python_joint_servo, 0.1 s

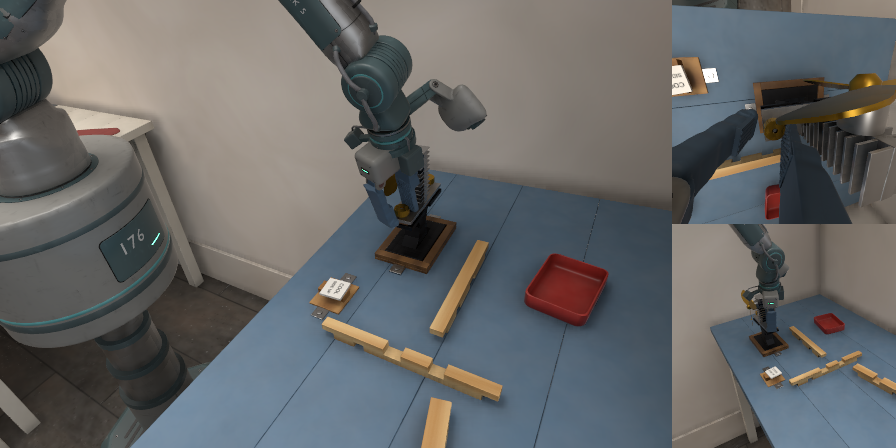R joints -6 49 95 25 31 23, 641 117 921, 10 23 -97, 61 76 25, 34. Torso joints 278. Base. Camera 733 -509 1340, -28 77 -58, 96 25 -12
arm.servo_j([-0.101, 0.852, 1.654, 0.440, 0.549, 0.402])
arm.gripper.move(0.034)
torso.move(0.278)
base.move(0.000, 0.000, 0.000)

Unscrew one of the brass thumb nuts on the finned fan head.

arm.servo_j([-0.100, 0.853, 1.654, 0.442, 0.548, 0.407])
arm.gripper.move(0.010)
